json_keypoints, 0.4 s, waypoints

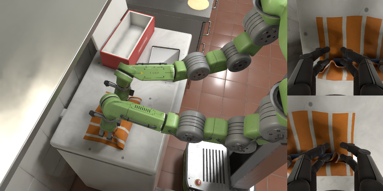R 634 -47 41, 17 -3 -99, -18 -98 0, 25, tips 18 -21 146, 18 21 146, -18 21 147, -18 -21 146. L 664 112 42, 18 -3 -98, -18 -98 0, 26, tips 18 21 147, 18 -21 147, -18 -22 147, -18 21 147. Base. Camera 434 590 1108, 7 -54 -84, -99 -12 -1
{"right": {"points": [613.9, -43.0, 159.7, 638.1, -24.2, 41.4, 630.0, -68.9, 41.4], "thumb": [18.4, -20.8, 146.3], "index": [18.4, 20.6, 146.3], "middle": [-18.4, 21.2, 146.9], "ring": [-18.4, -21.3, 146.4]}, "left": {"points": [642.9, 115.7, 160.0, 659.9, 89.2, 41.9, 668.4, 134.2, 41.9], "thumb": [18.4, 20.7, 147.0], "index": [18.4, -21.1, 146.9], "middle": [-18.4, -21.6, 146.6], "ring": [-18.4, 21.1, 146.8]}, "base": [0.0, 0.0, 0.000]}

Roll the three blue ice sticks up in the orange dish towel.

{"right": {"points": [622.6, -44.6, 165.1, 647.4, -22.3, 46.9, 638.1, -73.9, 46.8], "thumb": [18.4, -26.8, 146.3], "index": [18.4, 26.6, 146.3], "middle": [-18.4, 27.2, 146.9], "ring": [-18.4, -27.0, 146.4]}, "left": {"points": [651.5, 114.3, 165.3, 668.0, 85.0, 47.2, 677.4, 135.7, 47.2], "thumb": [18.4, 25.7, 147.0], "index": [18.4, -26.1, 146.9], "middle": [-18.4, -25.6, 146.6], "ring": [-18.4, 26.1, 146.8]}, "base": [-0.1, 0.0, 0.000]}
